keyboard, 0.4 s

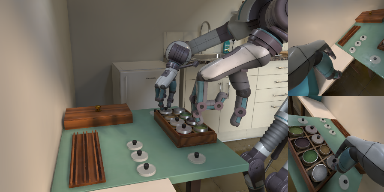R 95 337 1018, 0 100 -1, -72 -1 -70, 14, tips 21 34 153, 23 81 155, 9 55 82. L 162 192 492, 0 100 0, 99 0 -10, 36, tips 21 -19 153, 21 -97 155, 9 -55 92. Base. Camera 1196, 0 28 96, 100 1 0

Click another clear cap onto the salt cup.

R> a9 r23 w23 x1 thumb 0 1 0 middle 0 0 6 L> x1
